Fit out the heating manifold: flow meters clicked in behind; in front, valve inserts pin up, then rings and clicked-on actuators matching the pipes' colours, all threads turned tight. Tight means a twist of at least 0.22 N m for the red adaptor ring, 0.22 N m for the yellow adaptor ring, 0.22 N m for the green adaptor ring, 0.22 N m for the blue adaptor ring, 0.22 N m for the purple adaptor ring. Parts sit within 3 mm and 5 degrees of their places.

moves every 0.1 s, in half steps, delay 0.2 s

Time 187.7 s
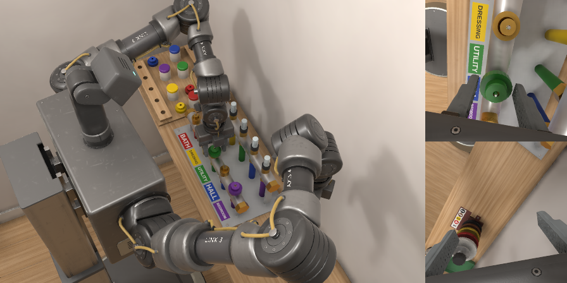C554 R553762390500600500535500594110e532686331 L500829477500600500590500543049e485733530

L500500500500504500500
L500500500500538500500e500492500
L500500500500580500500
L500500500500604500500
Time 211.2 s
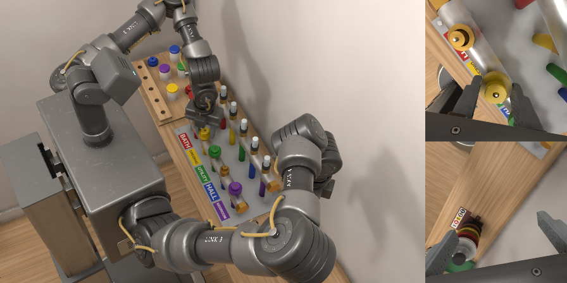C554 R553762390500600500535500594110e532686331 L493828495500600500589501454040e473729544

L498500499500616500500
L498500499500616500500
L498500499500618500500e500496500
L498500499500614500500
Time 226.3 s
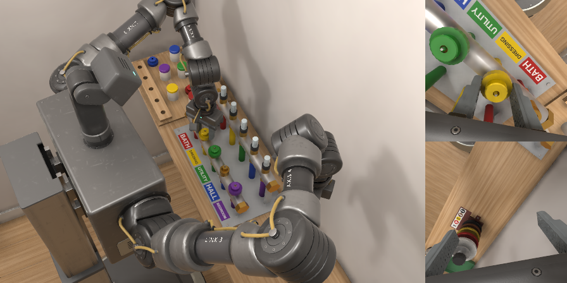C554 R553762390500600500535500594110e532686331 L493829495500600500418499557040e474727542

hold
hold
hold
L500486500
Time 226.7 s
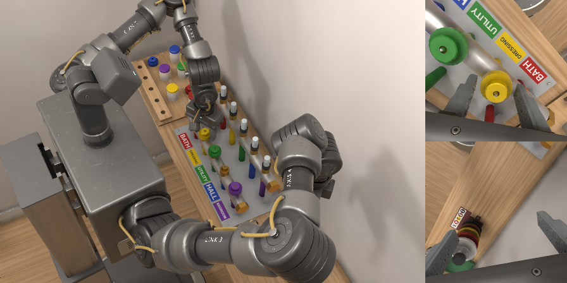C554 R553762390500600500535500594110e532686331 L493829495500600500418500558053e473727542

L500468500e492470499
L498450499e483450499
L495438502500496500500
L488436512500486500500
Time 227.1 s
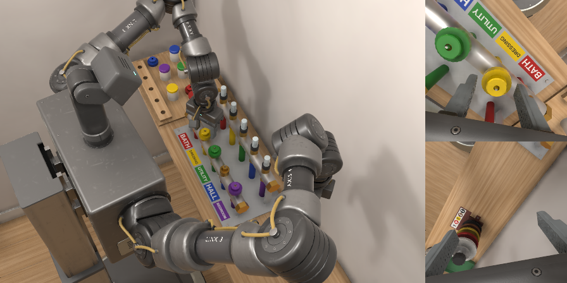C554 R553762390500600500535500594110e532686331 L493826495500600500419500558053e473724542

L480444526500474500500
L467476544500462500500
L456506564500448500500
L449530585500432500500e426526568
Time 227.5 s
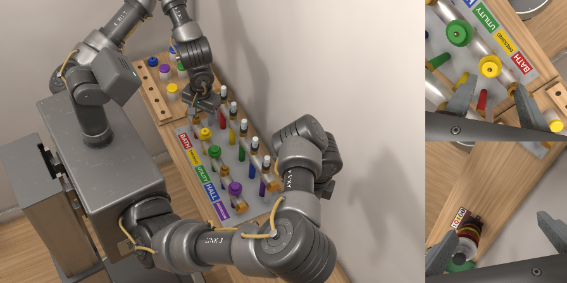C554 R553762390500600500535500594110e532686331 L490813498500600500412500547053e465714544

L449540600500422500500e413536573
L457542608500418500500e406542568
L467542614500414500500e403546562
L481542616500416500500e410544550
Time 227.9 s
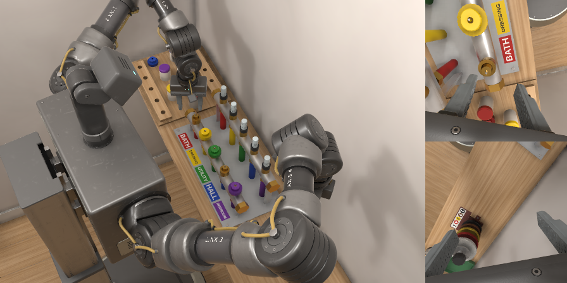C554 R553762390500600500535500594110e532686331 L481818513500600500400500506053e450719557

L490542620500416500500e418558542
L499540620500416500500e433558532
L507538617502420501500e456544520
L512534606502436501500e478530510
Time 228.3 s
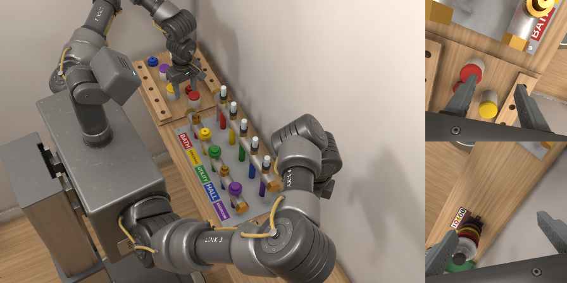C554 R553762390500600500535500594110e532686331 L476828541500600499420500440053e431729568

L516530588502456501500e496524505
L514528557503476499500e504518502
L510526526
L507516510501500498500
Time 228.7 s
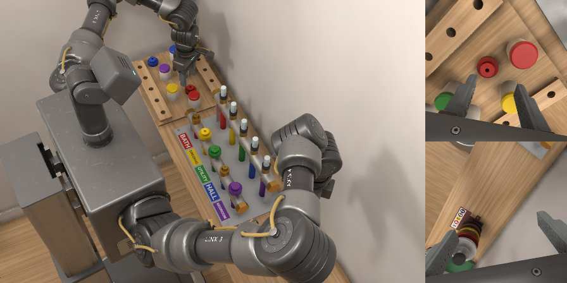C554 R553762390500600500535500594110e532686331 L477835562499600499452499413053e424737571

hold
hold
hold
hold
hold
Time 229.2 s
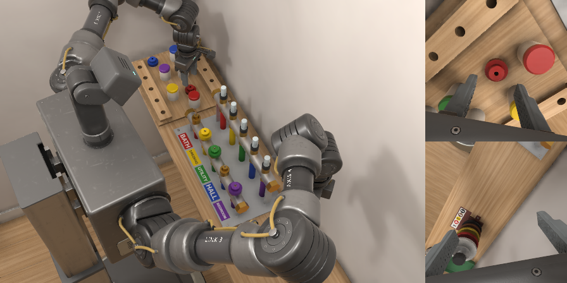C554 R553762390500600500535500594110e532686331 L478838564500600500453500412053e425739571

L501498498
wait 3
L500518500
L500536500
L500550500e511540500
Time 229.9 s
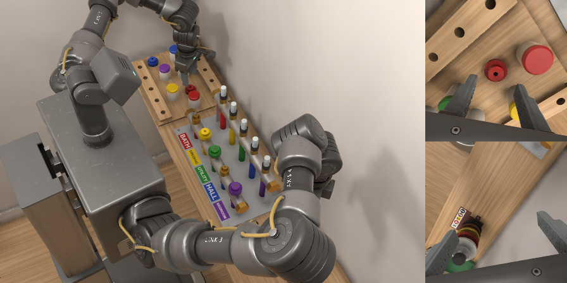C554 R553762390500600500535500594110e532686331 L479838564500600500453500412053e425739571

L500554500e505546502
L500552500
L499544502
L500528500
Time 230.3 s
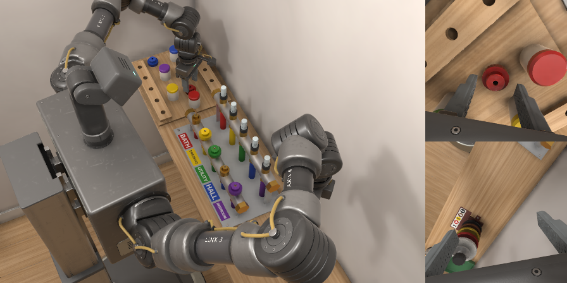C554 R553762390500600500535500594110e532686331 L479847564500600500453500412053e427746572

hold
hold
L498498499500500500478
hold
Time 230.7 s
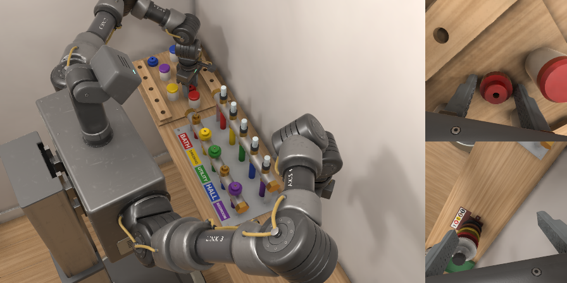C554 R553762390500600500535500594110e532686331 L479853564500600500453500412053e428750571

hold
hold
hold
hold
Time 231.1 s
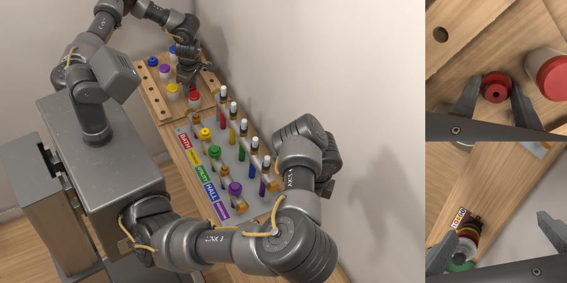C554 R553762390500600500535500594110e532686331 L479853564500600500453500412041e428750571

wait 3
L500484500
L500466500500496500500
L502444496500486500500
L500432489500470500500
L501432483500438500500
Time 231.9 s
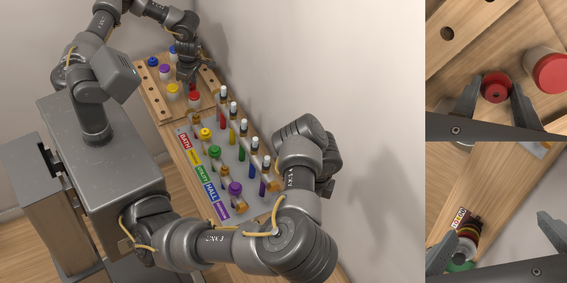C554 R553762390500600500535500594110e532686331 L479850564500600500453500411041e427748572

L502438475499410502500e496472498
L503448469499398502500e503476497
L505454463499396502500e511476494
L505460459500394500500e514468493
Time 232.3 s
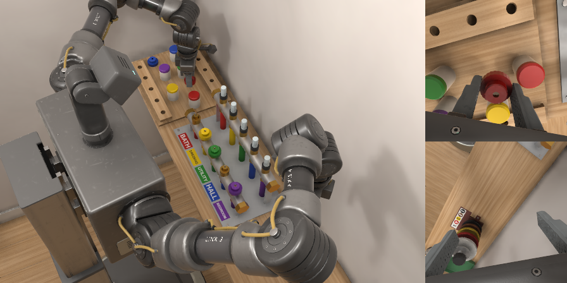C554 R553762390500600500535500594110e532686331 L479835560500600500502500400041e424742572

L505466454500394500500e517470492
L507468450500394500500e522468490
L506474448497394501500e522470490
L507476446497394501500e527476488
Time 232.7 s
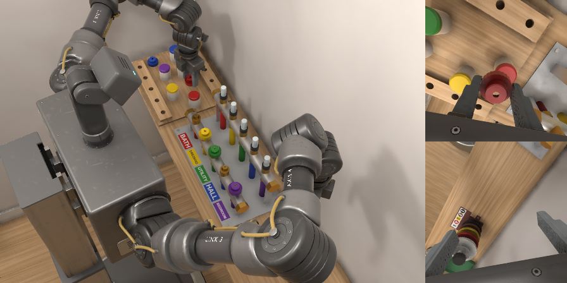C554 R553762390500600500535500594110e532686331 L480827552500600501564500423041e427736571

L507480444498392499500e530484487
L507482444500392500500e532484488
L507482444500392500500e533472484
L507484446499396502500e537474481
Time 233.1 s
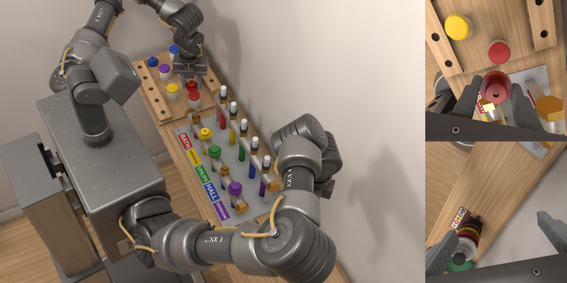C554 R553762390500600500535500594110e532686331 L482822539500600500600500499041e432731568

L505484443497394501500e535478481
L505482443498394499500
L505484443500394500500
L506488442500396500500
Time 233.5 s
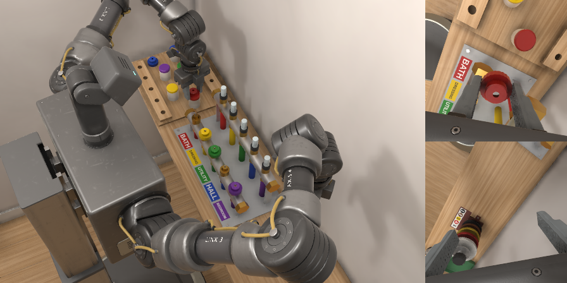C554 R553762390500600500535500594110e532686331 L483818528500600500573500568041e440726564

L508496438498400499500e547490473
L508516449498428499500
L504536462499458502500
L501544478497482501500
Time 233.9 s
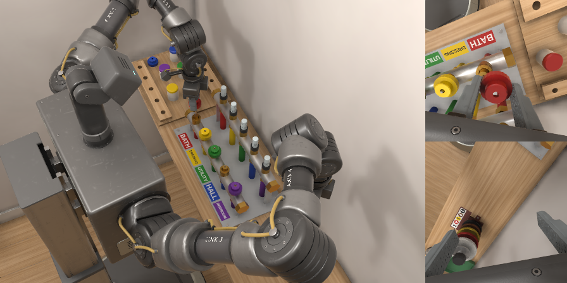C554 R553762390500600500535500594110e532686331 L485817515500600501510499599041e449724560

L501540494498494499500
L499524502
L499508502
hold
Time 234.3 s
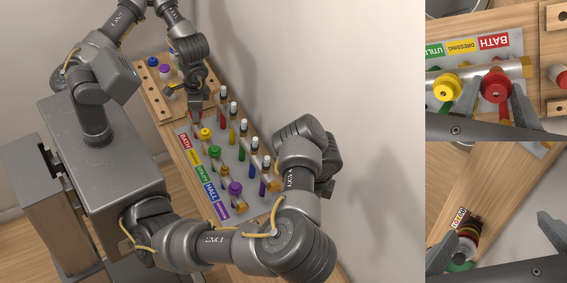C554 R553762390500600500535500594110e532686331 L485825511500600500497500600041e455729558

hold
L501502498
L498506499
L498508499
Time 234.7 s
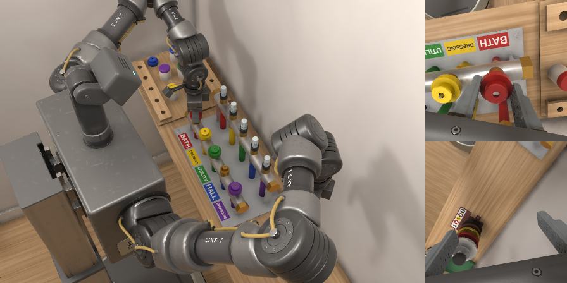C554 R553762390500600500535500594110e532686331 L485825511500600500498500600041e455730558

L498510499
L500512500
L500512500
hold
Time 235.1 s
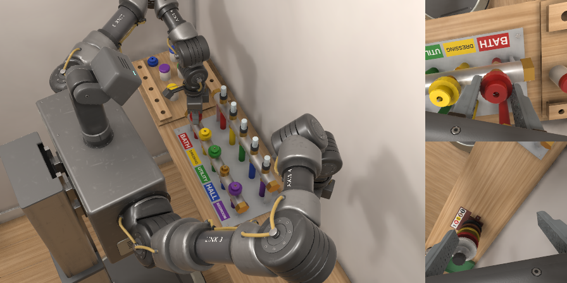C554 R553762390500600500535500594110e532686331 L485827511500600500498500600041e456731558

hold
hold
L501504498500548500500
L501504498500594500500e503498497
L501504498500614500500
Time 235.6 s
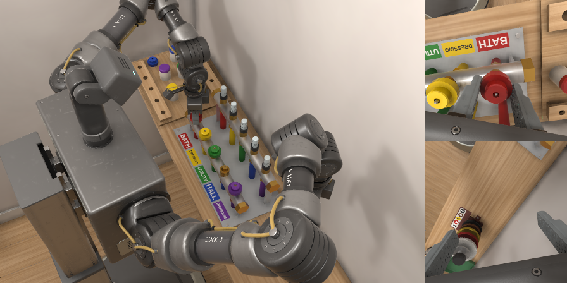C554 R553762390500600500535500594110e532686331 L485828512500600500498500600041e456732558

L501504498500618500500
L501504498500618500500e503500499
L501504498500618500500
L501504498501620498500
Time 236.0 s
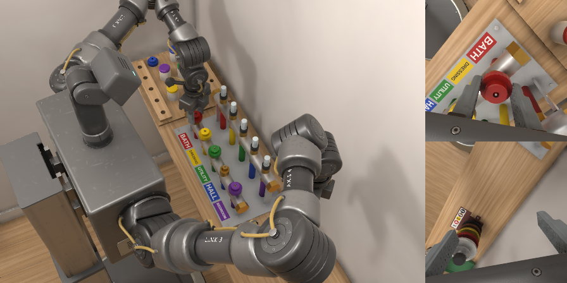C554 R553762390500600500535500594110e532686331 L485828512500600500566500575041e456732558

L501504498500620500500e503500499
L501502498500618500500
L501502498501616498500
L501502498500618500500e503498497
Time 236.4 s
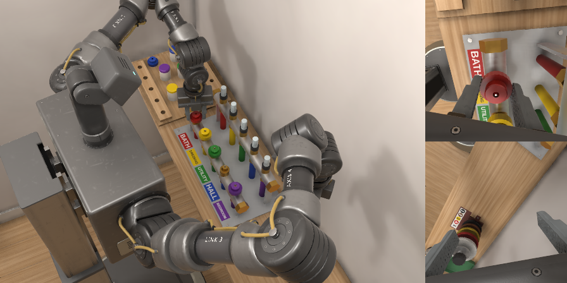C554 R553762390500600500535500594110e532686331 L485828512499600500600501499041e457732557

L501502498500618500500
L501502498500618500500
L501502498500620500500e500496500
L501502498500620500500
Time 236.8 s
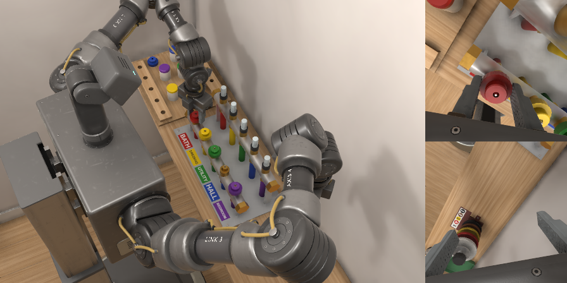C554 R553762390500600500535500594110e532686331 L485828512500600500566501425041e457731557

L501502498500618500500
L501502498500618500500
L501502498500620500500e503498497
L501502498500620500500
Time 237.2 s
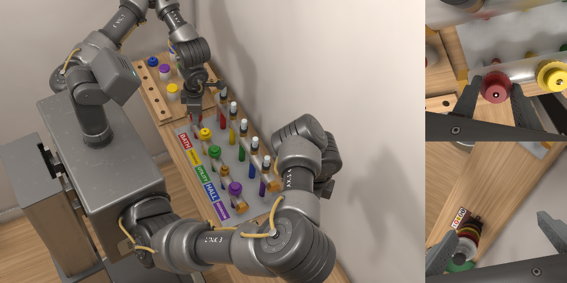C554 R553762390500600500535500594110e532686331 L485828512500600500487500401041e457731557

L501502498500616500500
L501502498500616500500e500496500
L501502498500618500500
L501502498500620500500
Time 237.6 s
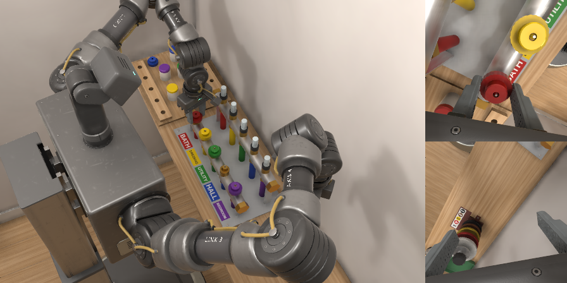C554 R553762390500600500535500594110e532686331 L485828512500600500417500444041e457731557

L501502498500620500500e503500497
L501502498500620500500
L501502498500612500500
L501502498500570500500
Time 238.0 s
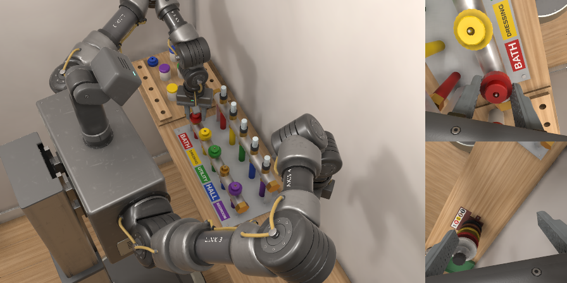C554 R553762390500600500535500594110e532686331 L485828511500600500403500525041e457730557

L501502498500526500500
hold
hold
L500500500
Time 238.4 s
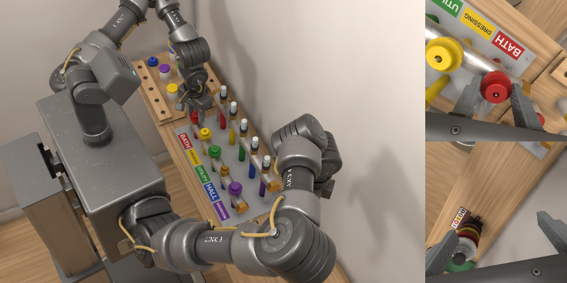C554 R553762390500600500535500594110e532686331 L485828512500600500429500570041e457730557

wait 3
L500500500500500500510
L500500500500500500508
hold
hold
L500500500500498500500
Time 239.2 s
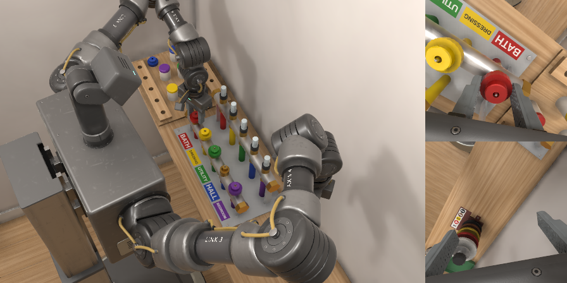C554 R553762390500600500535500594110e532686331 L485828512500600500429500571044e457730557

L500500500500464500500
L501500498500418500500
L501500498500390500500
L500500500500386500500e501498498
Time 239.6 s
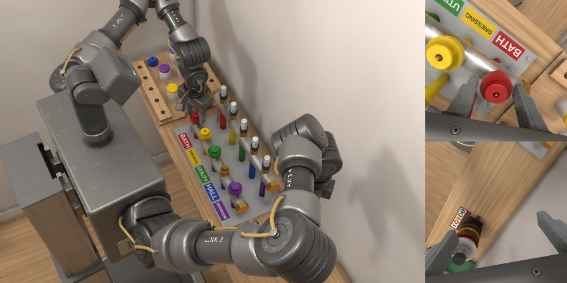C554 R553762390500600500535500594110e532686331 L485828512500600500423500564049e457731557

L499500502500386500500
L498500499500386500500
L498500499500384500500
L500500500500384500500e500496500
